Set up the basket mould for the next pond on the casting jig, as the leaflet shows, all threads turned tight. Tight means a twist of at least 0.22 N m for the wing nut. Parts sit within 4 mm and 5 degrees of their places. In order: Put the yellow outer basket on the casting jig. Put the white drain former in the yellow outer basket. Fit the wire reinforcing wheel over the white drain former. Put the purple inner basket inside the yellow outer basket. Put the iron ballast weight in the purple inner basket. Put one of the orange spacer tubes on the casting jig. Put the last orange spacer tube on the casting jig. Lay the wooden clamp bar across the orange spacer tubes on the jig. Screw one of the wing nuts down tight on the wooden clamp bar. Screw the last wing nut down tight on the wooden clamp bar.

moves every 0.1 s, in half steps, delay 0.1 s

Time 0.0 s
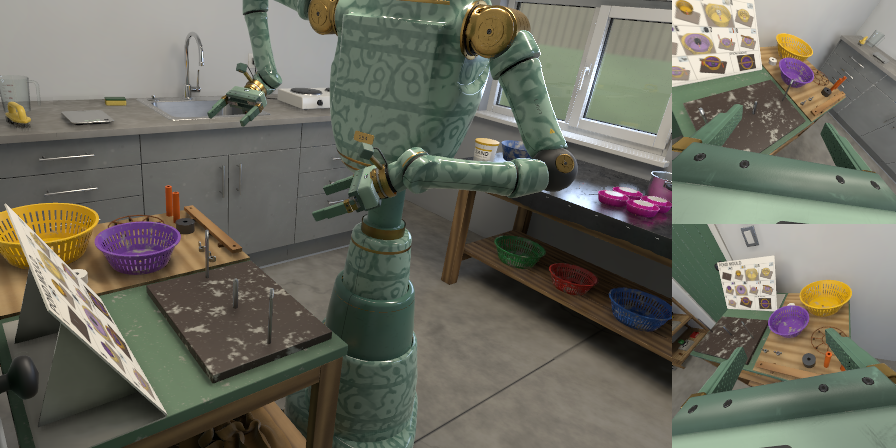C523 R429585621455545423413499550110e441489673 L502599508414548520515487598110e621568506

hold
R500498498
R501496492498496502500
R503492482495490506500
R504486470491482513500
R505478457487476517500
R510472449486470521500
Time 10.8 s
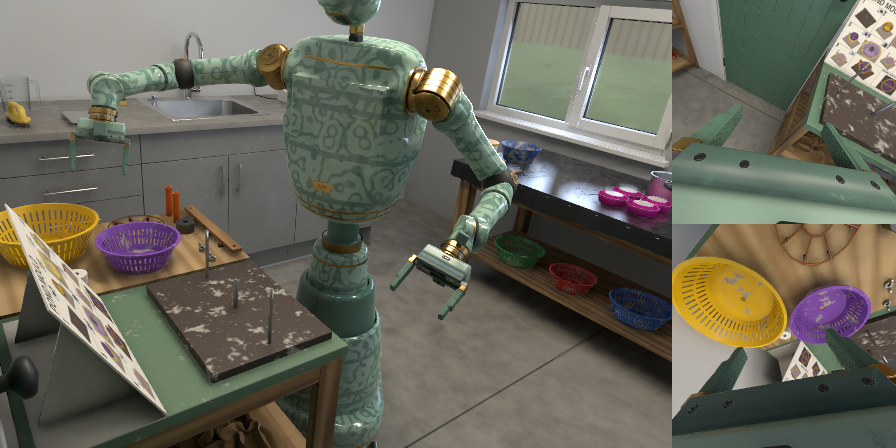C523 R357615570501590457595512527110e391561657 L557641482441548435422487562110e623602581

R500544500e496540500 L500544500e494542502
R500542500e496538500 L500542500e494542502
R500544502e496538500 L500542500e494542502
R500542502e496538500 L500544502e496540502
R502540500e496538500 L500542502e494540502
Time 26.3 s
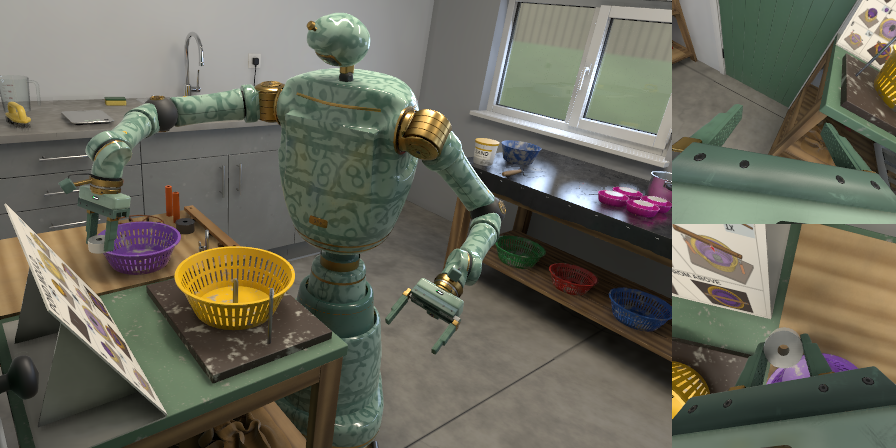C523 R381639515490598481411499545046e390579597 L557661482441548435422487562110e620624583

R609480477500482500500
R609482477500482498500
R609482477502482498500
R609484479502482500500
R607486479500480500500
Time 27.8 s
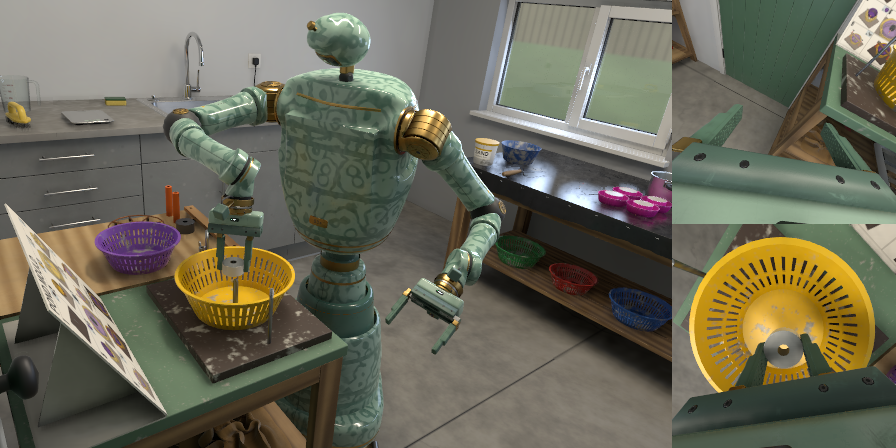C523 R458640500499598480400499501046e414580568 L557661482441548435422487562110e620624583

hold
hold
hold
R500512502
R498524502
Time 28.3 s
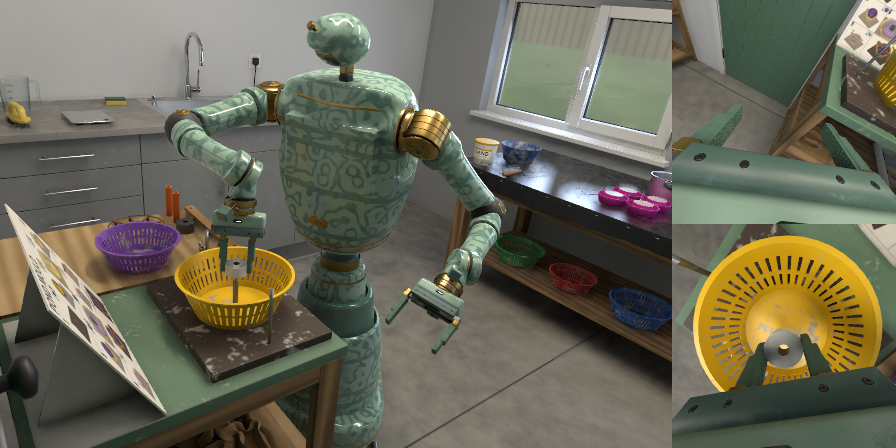C523 R459640500500598479400500500046e414581568 L557661482441548435422487562110e620624583

R500530502
R500530500
R502542502
R500554502
R500558500
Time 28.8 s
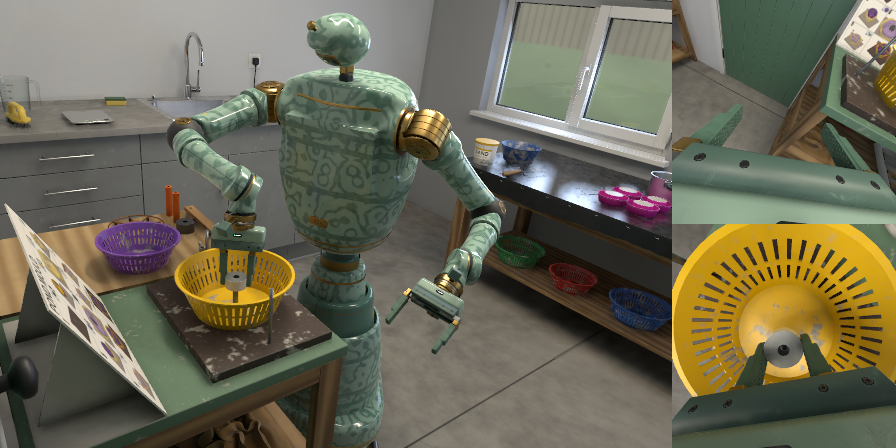C523 R459650500500598480400500500046e415585568 L557661482441548435422487562110e620624583

R500554500
R502542502
R502526500
R500512500
hold
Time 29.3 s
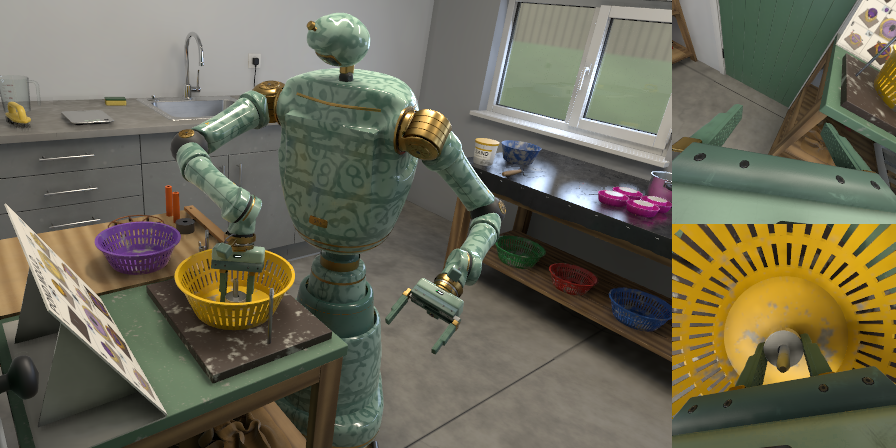C523 R458662500499598480400500501046e417593568 L557661482441548435422487562110e620624583

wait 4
R500498502
hold
hold
R500498500
hold
R500498500500500498516
hold
hold
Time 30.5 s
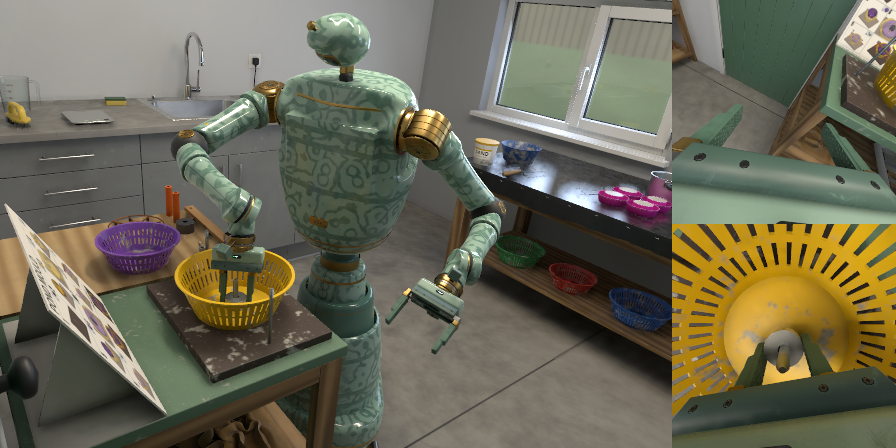C523 R459661500500598480400500500047e417593569 L557661482441548435422487562110e620624583

hold
R500488502
R500470504
R498446506
R499422510
R483414517500506502503
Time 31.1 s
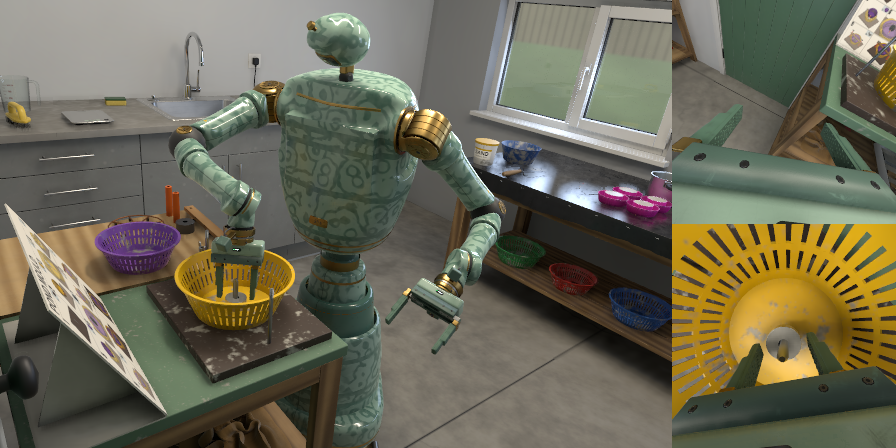C523 R458657501500598479400500501062e415590569 L557661482441548435422487562110e620624583

R454422530498514502500
R427436540498520502504
R411450545498524500500
R408462548498528502503
R404474550498528502500
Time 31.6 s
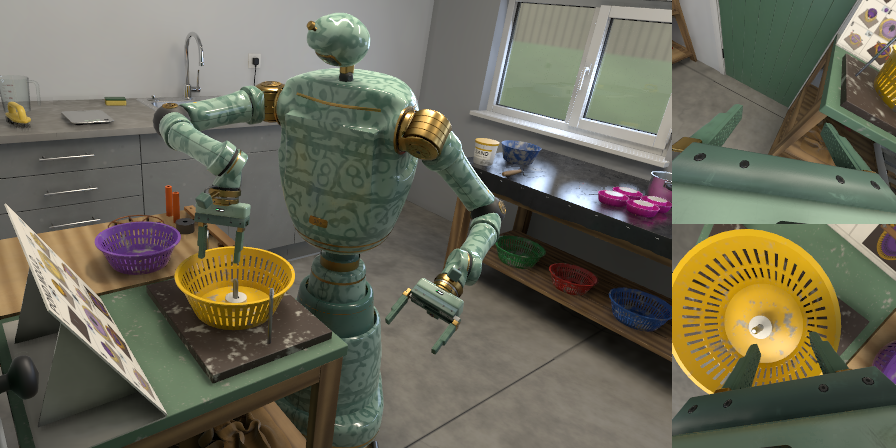C523 R445637508496597478401500514069e403578578 L557661482441548436422487562110e620624583

R402486552496528502504
R398496552496528502500
R398502550498528502504
R400504550498528502500
R402506550498528502500
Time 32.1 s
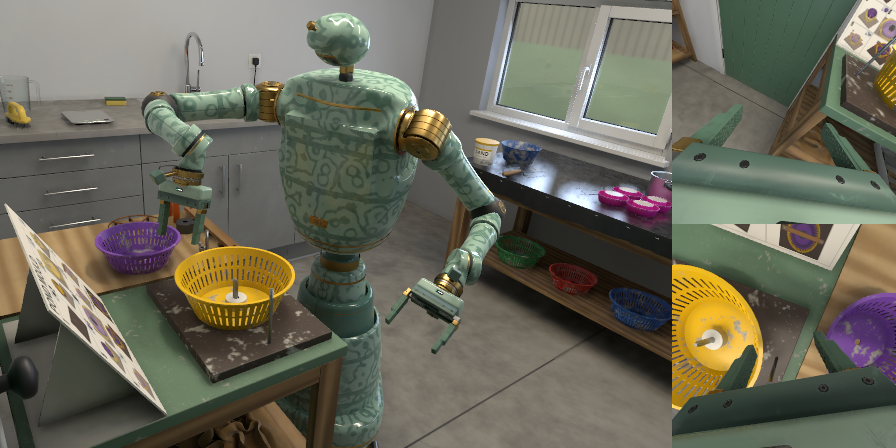C523 R422633520490597476407499536080e390576597 L557661482441548436422487562110e620624583

R402512552496528502500
R406518550496526502500
R413520545498524502500
R429516536498520502500
R450512526498514502500
